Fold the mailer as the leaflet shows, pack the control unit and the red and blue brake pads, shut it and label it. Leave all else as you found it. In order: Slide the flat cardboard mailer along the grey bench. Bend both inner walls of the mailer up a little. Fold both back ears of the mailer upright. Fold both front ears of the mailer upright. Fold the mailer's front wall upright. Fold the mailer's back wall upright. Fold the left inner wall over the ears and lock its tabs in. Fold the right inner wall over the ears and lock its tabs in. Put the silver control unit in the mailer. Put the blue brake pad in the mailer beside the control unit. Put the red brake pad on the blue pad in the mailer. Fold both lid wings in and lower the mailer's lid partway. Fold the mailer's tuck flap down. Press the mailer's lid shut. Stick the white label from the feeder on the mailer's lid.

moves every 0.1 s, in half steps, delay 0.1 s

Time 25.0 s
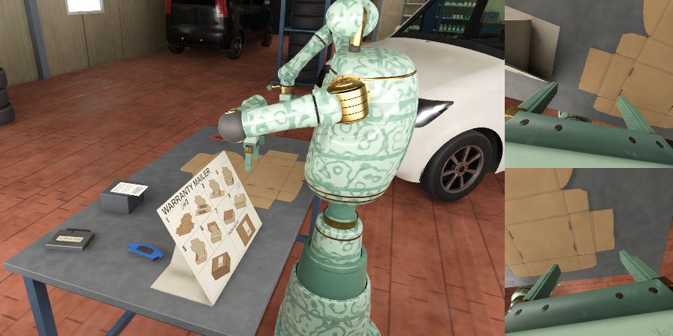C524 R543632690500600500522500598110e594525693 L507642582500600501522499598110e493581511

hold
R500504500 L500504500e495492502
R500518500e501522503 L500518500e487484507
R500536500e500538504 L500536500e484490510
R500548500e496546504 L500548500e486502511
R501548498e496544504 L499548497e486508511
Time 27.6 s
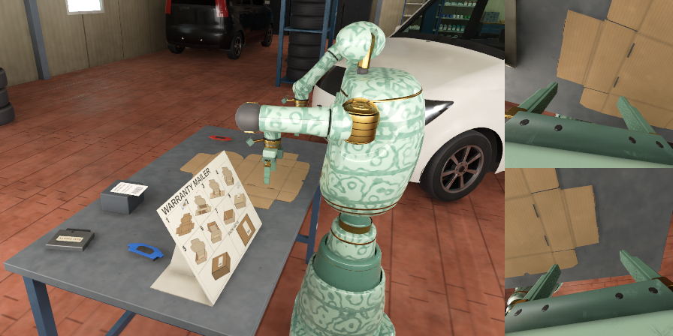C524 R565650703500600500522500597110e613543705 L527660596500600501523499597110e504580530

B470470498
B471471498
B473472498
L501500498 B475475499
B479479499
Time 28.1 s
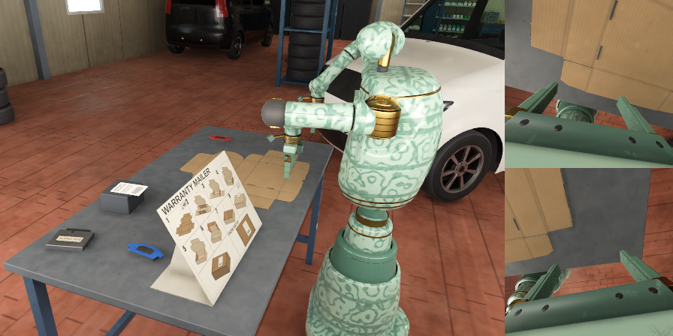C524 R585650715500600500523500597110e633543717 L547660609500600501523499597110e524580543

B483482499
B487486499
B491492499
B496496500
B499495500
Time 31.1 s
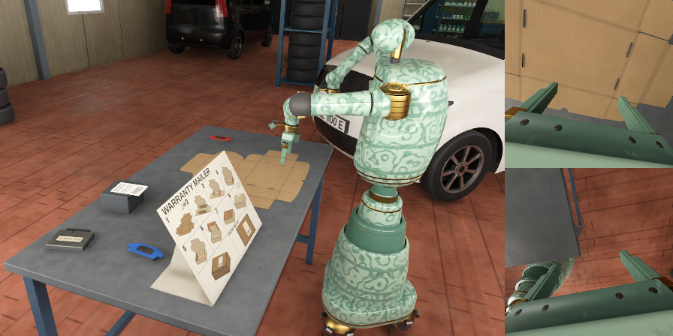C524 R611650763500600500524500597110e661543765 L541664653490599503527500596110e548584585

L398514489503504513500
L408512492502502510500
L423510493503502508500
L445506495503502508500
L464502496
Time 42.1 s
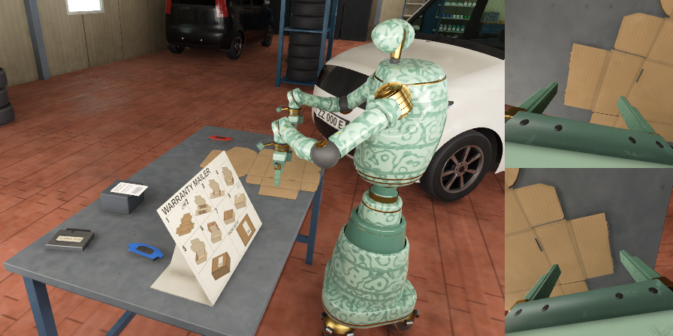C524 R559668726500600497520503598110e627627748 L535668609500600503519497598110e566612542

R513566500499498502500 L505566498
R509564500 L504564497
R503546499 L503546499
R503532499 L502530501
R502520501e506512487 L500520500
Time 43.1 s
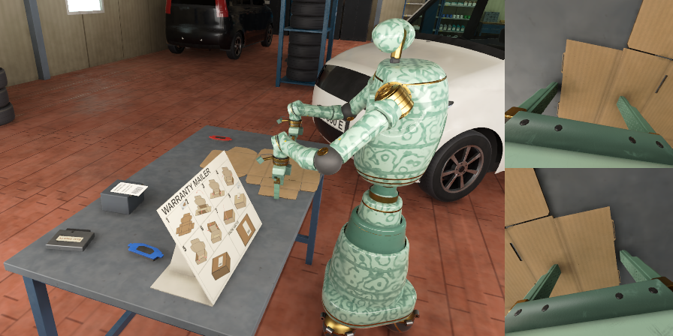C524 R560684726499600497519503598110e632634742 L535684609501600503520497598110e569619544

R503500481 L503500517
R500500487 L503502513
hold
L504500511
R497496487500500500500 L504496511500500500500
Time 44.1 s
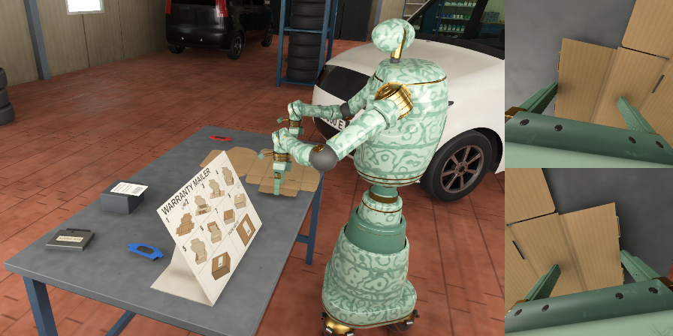C524 R561681724502600508520492598110e628633742 L536681611499600493520507598110e566618549

R495474470513498497500 L506472528487500503500
R495478470505500498500 L506474528493502501500
R499484488488500501500 L504484511508502497500
R504492511473498504500 L500494487525502495500
R505504525472498506500 L497504474528500494500
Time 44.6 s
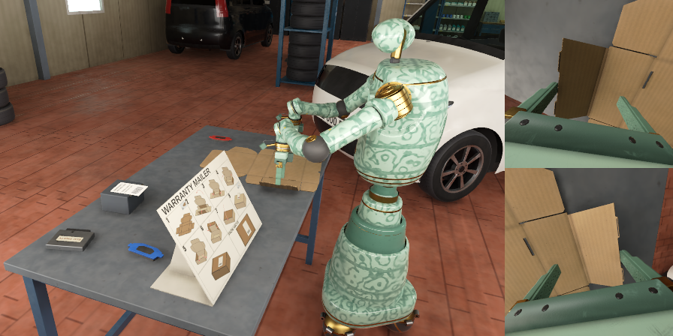C524 R560674721504598518520481596110e623630741 L536674614497598482519519596110e561614556

R505510525477500506500 L496510473524500496500
R505510521485500504500 L496510480517500497500
R503506513492500503500 L497506487510500498500
hold
R502500501498500499500
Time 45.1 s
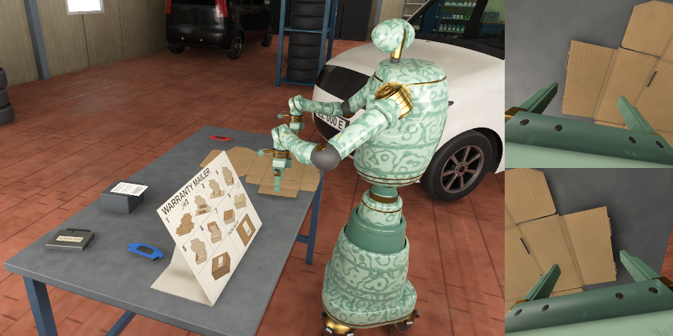C524 R561676726500600500519500598110e631631745 L535676609501600500520500598110e567616544

Re500506496
hold
hold
hold
hold
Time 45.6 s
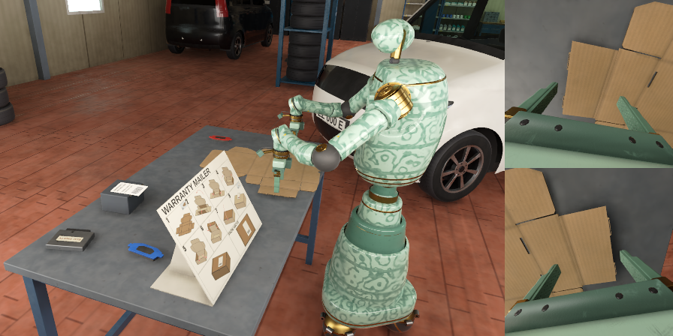C524 R561677726500600500519500598110e631632744 L535676608500600501520499598110e567616543

R496526500499500502500 L502526501
R492548498 L502550505503500499500e516530513
R494536490 L504536511
R496512485500502500500 L503510513
R498502486 L503502513
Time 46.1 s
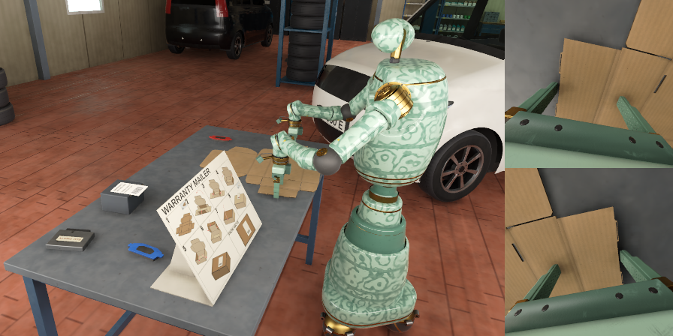C524 R560684725500600499519501598110e631635741 L535683610501600502520498598110e569620546

R498500490 L504500511
R498500490 L504500511
R498498490 L504498511
R499492488 L503492513500502500500
R498486486 L504484513
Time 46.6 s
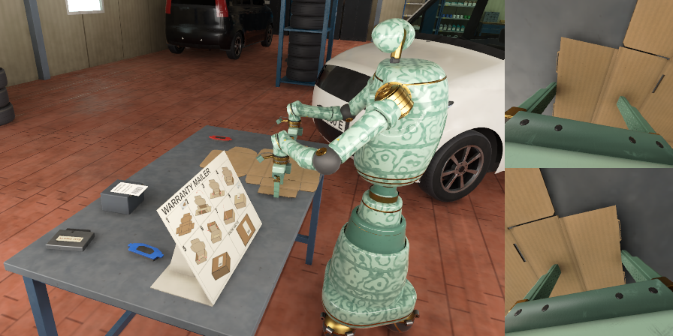C524 R560683724500600500520500598110e630635740 L535683611500600500520500598110e569620547

R497478483497498501500 L507476517
R497474479500498500500 L507472521500500500500
R496472471500500500500 L508470529
R495470466497500501500 L508470533501500498500
R492474458498500499500 L511472541500502500500
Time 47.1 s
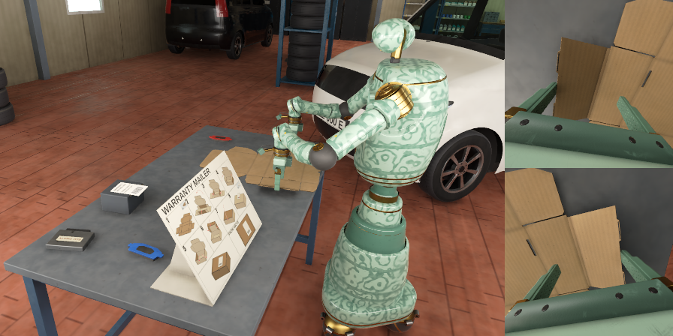C524 R559676722501600505520495598110e627633741 L536676613499600496520504598110e566617549

R491480451500498500500 L512478548500502500500
R491490446500498500500 L512488553498502499500
R492496453505500498500 L510496547494500499500
R494500454508500497500 L512500544493500501500
R492504458508500497500e473506469 L512504539492500503500
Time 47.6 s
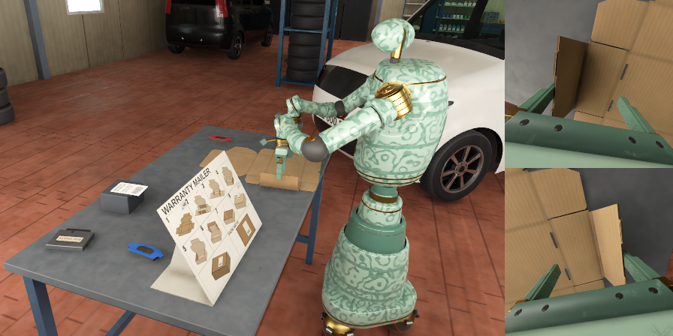C524 R557672711502599511520489597110e620630738 L538672625499599489520511597110e560615560

R495506466507500499500 L508506533492500503500
R496506476504500500500 L504506522495500502500
R503504504497498501500 L500502496504502500500
R506500532487500503500 L494498468515502496500
R512496553480500504500 L491498446521500495500
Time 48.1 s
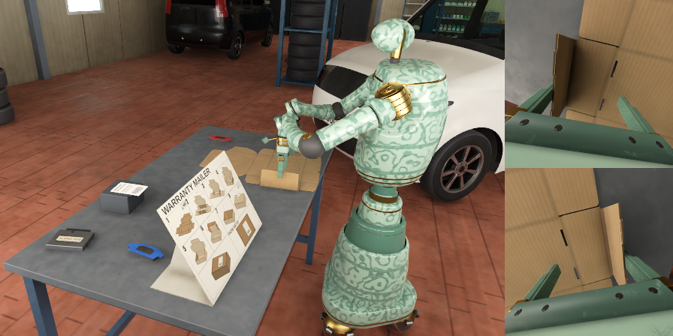C524 R556673707503599514519486597110e616631734 L539673628497599487521513597110e559615567

R513496563476500504500 L487498436522500496500
R510492565476500504500e547500535 L485492436522500496500
R499484560479500505500 L477484444522500496500
R463474547485500508500 L447474471518498500500e513494470
R424466531491502509500 L417466501512498504500
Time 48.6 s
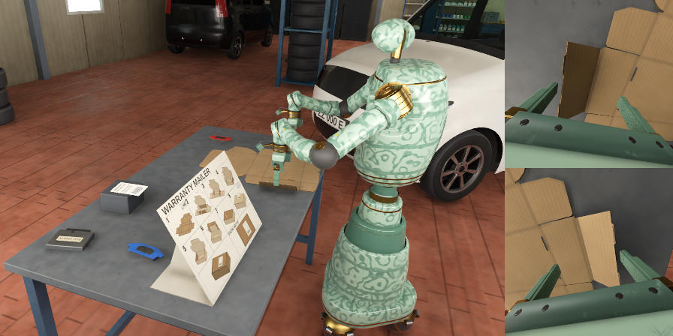C524 R557670723498600493519507598110e627631743 L533670613501600508521492598110e566614545

R403468521497502510500 L403468519505500507500
R403474507502502510500 L406474531502500510500
R418486481506500510500 L431488548499498511500
R436504454507500508500 L459506564499498511500
R462524441508502506500 L488526568496500509500
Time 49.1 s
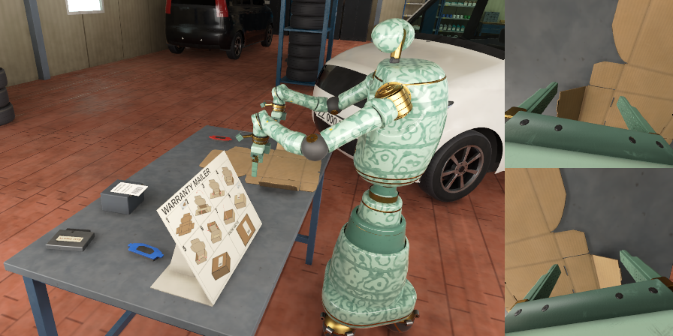C524 R533664724490599492519510598110e610625736 L511664622495599512520490597110e560612557

R486538439 L510538561
R496542453504500502500 L516540544496500503500
R501536471 L513538527
R501524485502500501500 L506526514
R501514494 L505514507
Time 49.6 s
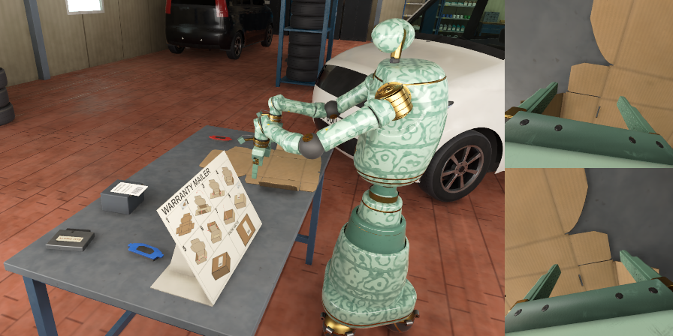C524 R529674712489599495520507598110e607628727 L513674634492599509521493598110e559616570

R502506496
L502500501
hold
hold
R501522498 L498524504
R502544496 L497546505
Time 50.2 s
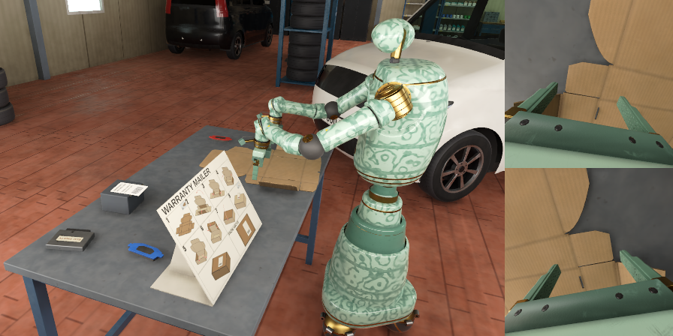C524 R529676711489599496520507598110e607628726 L513675635492599509521493598110e560617571

R502542496 L500540504
R501526498 L502524501499500502500
R502510496 L501512503
R500508491500500500500 L503508508
R498506486 L504506513
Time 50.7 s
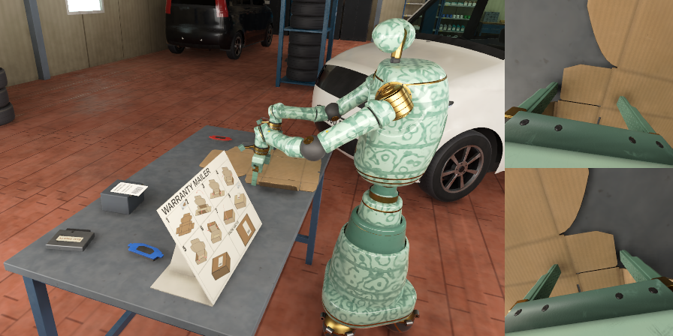C524 R529683711488599496520506598110e607630724 L512683635491599508521494598110e561620574

R497504479 L505504521
R498500481 L504500518
R497494487 L503496513
R497486487 L503486513
R497476487492500503500 L505476512507502499500
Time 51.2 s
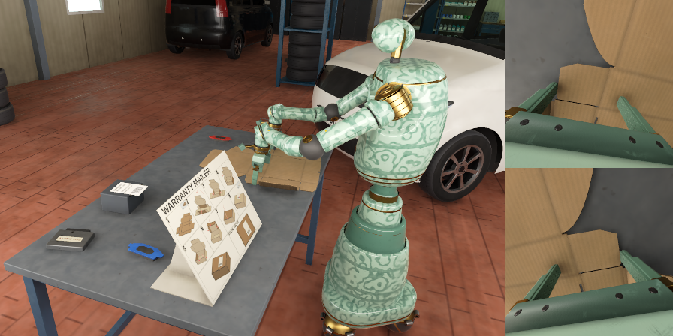C524 R529683709489599498520504598110e607630723 L513683637491599506520496598110e561620576

R498468486 L506466514510502498500
R498462481492500503500 L506462519510500498500
R496458476488500501500 L506460523511500496500
R497462479486500502500 L507462521513500497500
R501482498482500504500 L502482501517500497500
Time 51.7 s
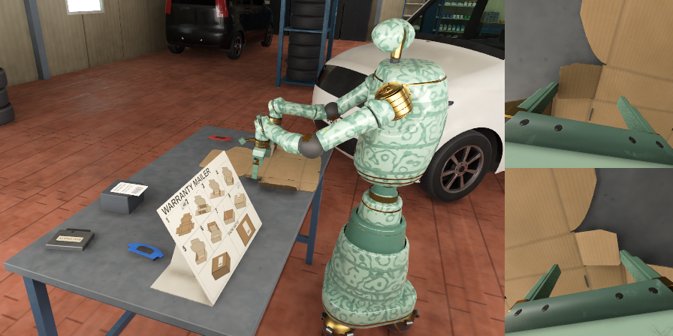C524 R529675708488599495520508598110e606629725 L513675638492599510521492598110e559617574

R504508522479500505500 L497508479522500496500
R505528525478500504500 L497528474523500494500
R504534513478500504500 L498534486522500496500
R501520494479500505500 L502520505521500497500
R497500479480500504500 L505500521520500496500
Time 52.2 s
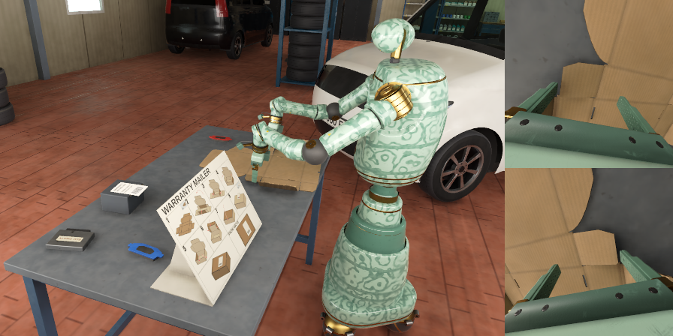C524 R530677711485596477520526595110e610630728 L512677635496596528520474594110e563621566

R496478478482500504500 L505478521518500496500
R496462476480500504500e499502497 L506460523520500496500
R496454469478498504500 L509452531522500496500
R495452470480500504500 L506452528521500495500
R494450468480500504500 L508450533520500496500
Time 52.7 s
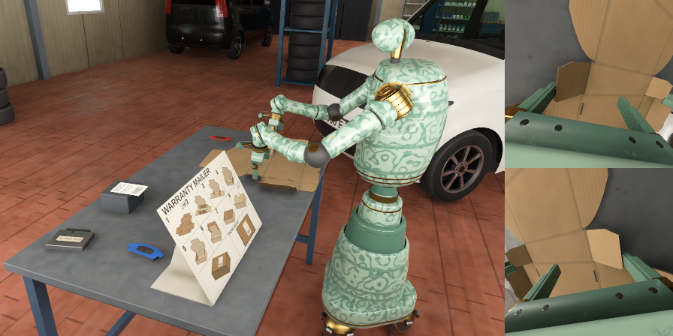C524 R529671706481590461518543589110e611631728 L513671640499590544519457589110e564622563

R495454462480500504500 L510454538520500496500
R492462458480500504500 L510462543520500496500
R491468455478500504500 L509470545522500496500
R490480457475500505500 L510480543525500495500
R494494459474500507500 L510492538527500496500
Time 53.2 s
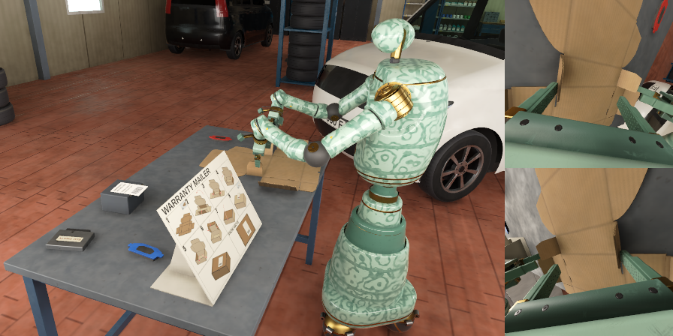C524 R526660696478580444517559579110e610631727 L515660651502580560517440579110e563622565

R496506467472500506500 L508506533530500495500
R497516474470500505500 L507516526530500493500
R496526482470500505500 L504524518530500495500
R497534487475500505500 L503532513525500495500
R500536491485500504500 L503538508515500496500
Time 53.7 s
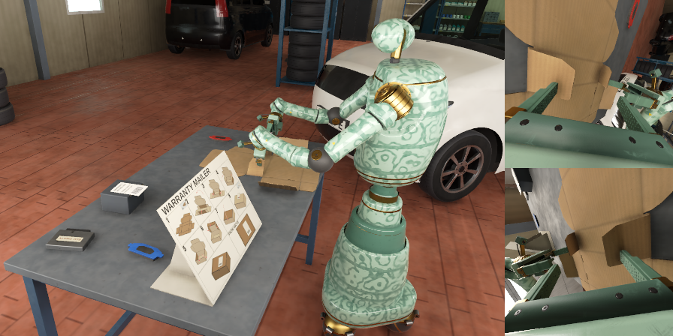C524 R525662687474561425512579560110e611635721 L517662659506561579513421560110e569629568

R501536494 L502538505
R500526496 L503526504
R502510501503500499500 L500508500497498501500
R503492504515500496500 L501492498485500504500
R505474512530500495500 L500474487470500505500
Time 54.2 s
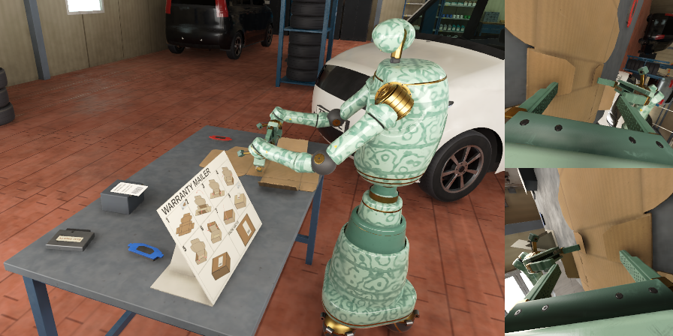C524 R524669686473555421511583555109e611636719 L518669661507555583512417554109e571632571

R521472535534500495500e513498529 L505472458465500507500
R540484554532502494500e526502538 L517484435467500508500
R552496544532502494500 L530496436467498508500
R556502526534500495500 L541502453467498508500
R560506514536500496500 L549506464467500508500
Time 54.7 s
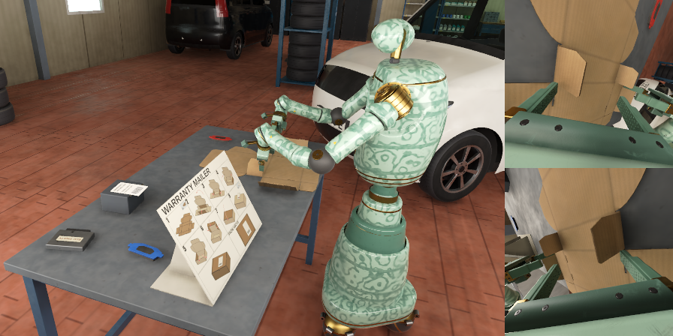C524 R532665695476578442516562577110e616636727 L521664649501578563516438577110e568626560

R564506507534500495500 L556506468465500507500
R578506501533500492500 L572506469464502504500
R589508496531498487500e536502527 L585506469465502503500
R598508491528496485500e534498526 L596506470469502500500
R603508487523496485500e534494530 L599506471471504495500
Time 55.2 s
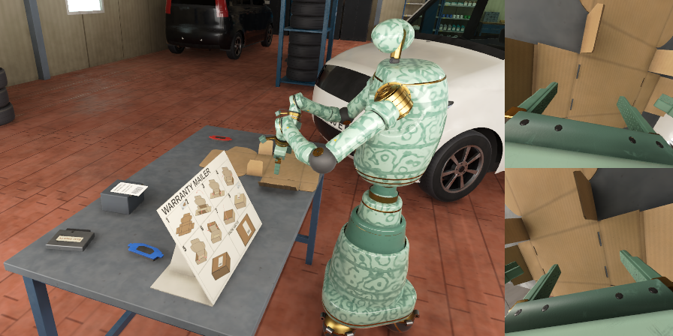C524 R552667696482594470520533592110e627637735 L538666640495594535519467592110e567622553

R606510488520496483500e530490533 L602510470473504491500
R601514495518498482500e527488531 L595514467475504492500
R580524513516498486500e532492525 L567524455479502494500
R555534532514498489500e536496518 L538534447484502496500
R532530530509498491500 L520528461488502496500
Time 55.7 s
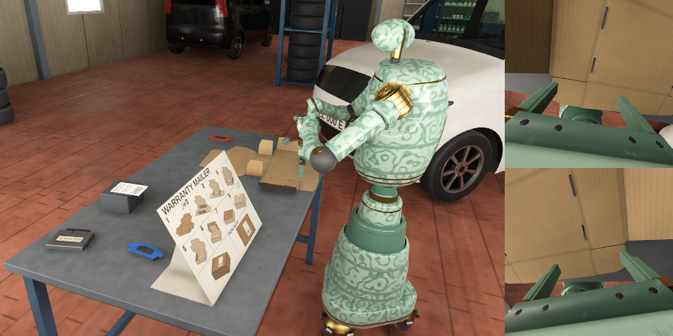C524 R578671695495599489520512597110e637636743 L563671630500599512520488597110e567621551

R518516518 L512516477
R509506509501500498500 L504506491496500498500
R504502502503500499500 L502500496
R500500500
L500500500
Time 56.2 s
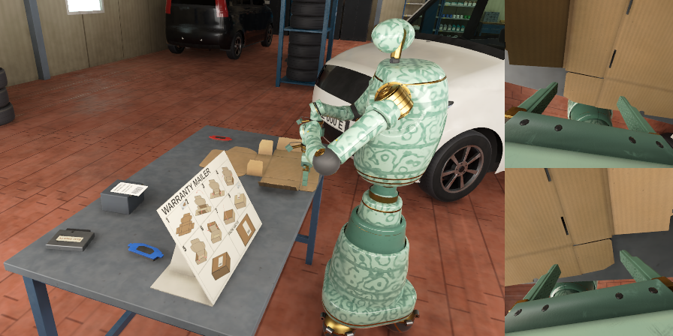C524 R583675700499600494520506598110e641635745 L565675624502600506521494598110e569622549

hold
hold
R499526502 L498526499
R496550504 L498548499
R496542503 L500542500
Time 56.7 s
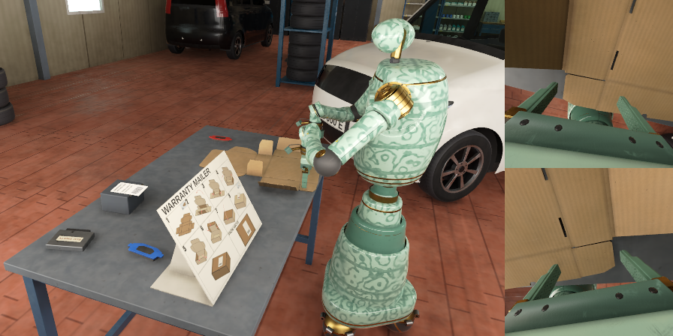C524 R582679700499600494520506598110e642636744 L565679624502600506521494598110e570623549

R500524500 L500526500
R500512496 L501512503
R500506491 L502506505
R497504483e500512487 L504506513
R497502479 L505502521
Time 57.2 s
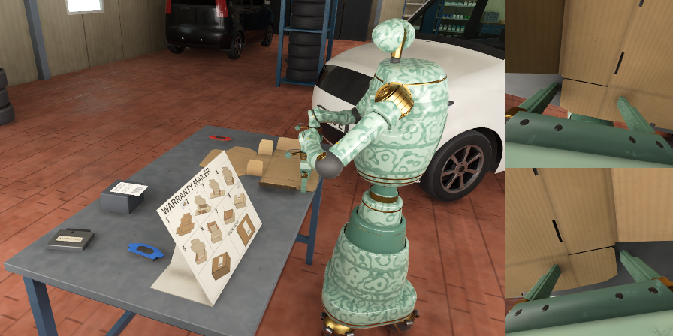C524 R582684700499600496520504598110e643638741 L565684624501600504521496598110e572625550

R496500485 L504498518
R497494492493500501500 L502494510
R498484490 L502484510507502499500
R501476489 L504474509507502499500
R501468485493500501500 L505468512508500497500e500496496
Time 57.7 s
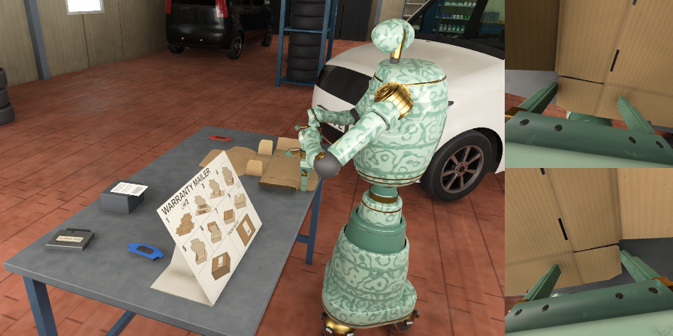C524 R581682699499600495521505598110e642639740 L565682626501600505521495598110e571625551

R499464484490500502500 L504464513508500497500
R497460479487500503500 L506460519510500498500
R496462480486500502500 L504462518513500497500
R503482499483498503500 L501482498518502496500
R506508523480500504500e550508507 L496506476521502495500
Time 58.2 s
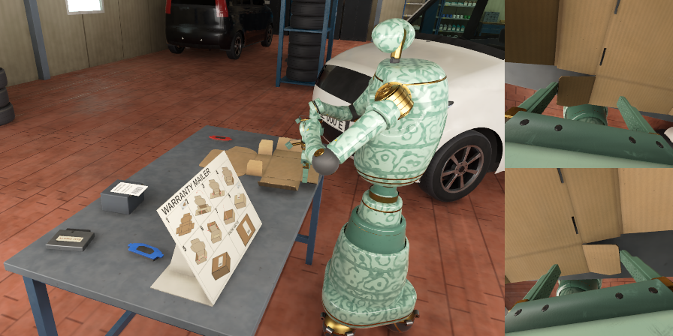C524 R581672696497599488521512597110e639636743 L566672628503599512521488597110e569622551

R505526525478500504500 L497526474522500496500
R503534513478500504500 L500534487522500496500
R499522493479500505500 L502522505520500496500
R497500479482500504500 L503500521520498496500
R496478480484500505500 L504478520520498496500
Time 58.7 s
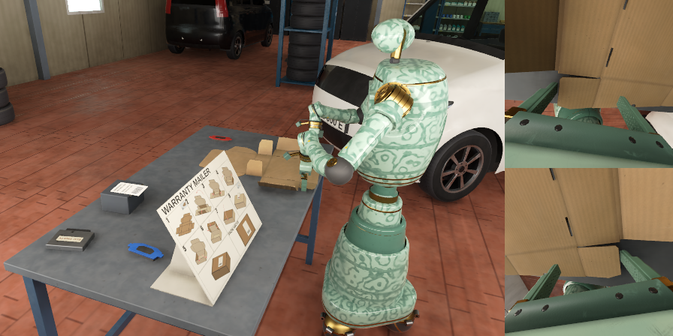C524 R581678699493595468519533592110e651639742 L565678626507595532520467592110e579625538

R497460479480500504500 L507460521520500496500
R497454470478500504500e499498502 L510452530521500495500
R494452472480500504500e497500501 L506452528521500495500
R494452468480500504500e491500500 L507452530520500496500
R492454462480500504500e490502497 L509454536520500496500
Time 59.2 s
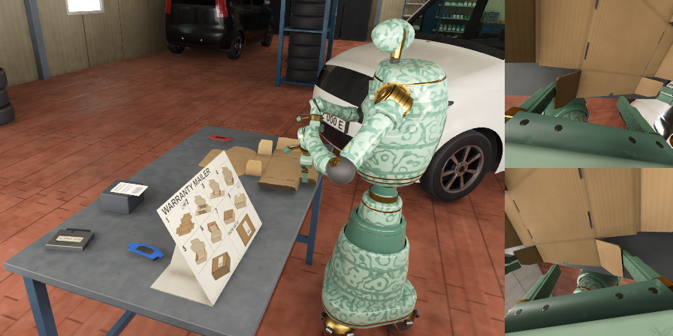C524 R580667693490588454518547586110e651638744 L566667631510588546519452586110e579623536

R493462456479500505500e490508488 L510460543521500495500
R492470453478500504500e495514479 L511470546522500496500
R491482455475500505500 L510482543524500496500
R493492461472500506500 L509492540527500496500
R494506468470500505500 L508506533530500493500
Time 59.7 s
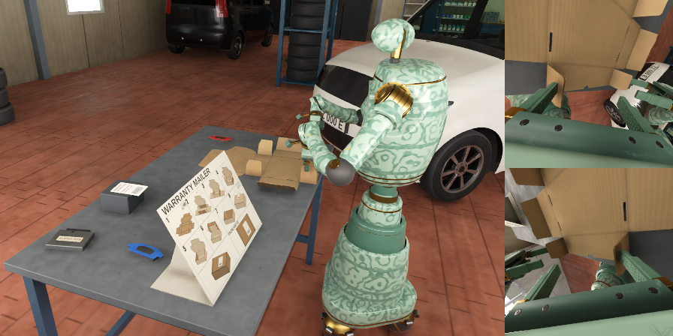C524 R578659682486576436515565574110e650641740 L569659643514576564517435574110e579626538

R495516475470500505500 L507516526530500493500
R498526481472500506500e532528453 L504524518530500495500
R500532487475500505500 L504532511527500496500
R498536490485500504500 L503538508515498496500
R499538493 L502538505
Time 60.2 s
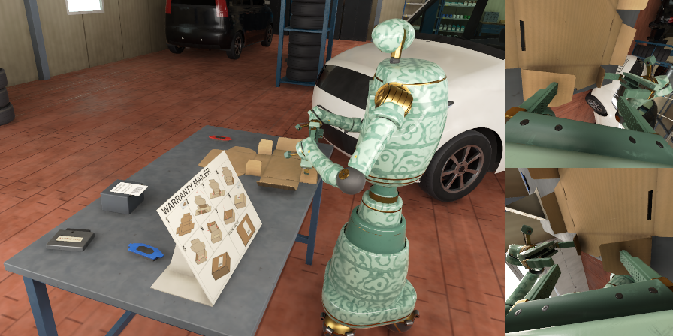C524 R577666676483556419511583555110e657648728 L570666649518556581512417554110e590634538

R499528497 L501526503
R500510500503500499500 L500510500497500501500
R501490503515500496500 L502490496485502504500
R503472513528500494500 L497474487470502505500
R507468539525500495500e486476547 L490470462475500505500
